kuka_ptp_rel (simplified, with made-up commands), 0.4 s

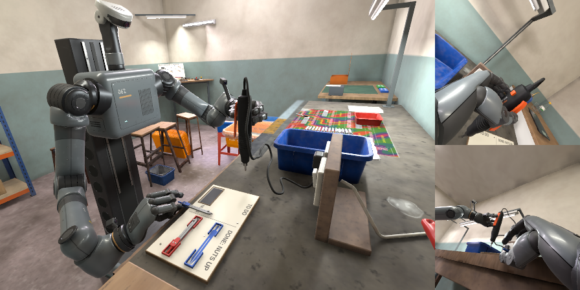R joints -7 12 28 98 130 -75 -73, 491 -271 13, 51 84 -17, 30 1 95, 8, tips 17 29 123, 25 63 125, 6 43 74, -13 40 66. L joints 40 32 -46 107 5 -24 135, 618 -99 221, 14 -99 -2, -99 -14 -1, 40, tips 16 -18 124, 26 -75 124, 6 -75 125, -13 -39 59. Torso joints 500. Base. Camera 816 -664 370, -42 83 -37, 90 43 -5

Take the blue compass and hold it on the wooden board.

R: PTP_REL {A1 -1.49, A2 -0.36, A3 0.36, A4 1.33, A5 0.43, A6 -0.43, A7 0.16}
R: GRIP(8.0)
L: GRIP(25.2)
